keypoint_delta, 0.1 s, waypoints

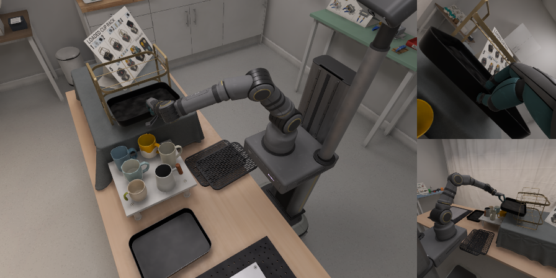R -243 744 825, -21 92 34, -49 -40 77, 0, tips 13 35 103, 18 44 105, 3 43 106. Base. Camera 1095, -1 74 67, 100 1 0

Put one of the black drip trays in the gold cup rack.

R466527557491494513487486518t504530482i498477487m502483489 B501500500
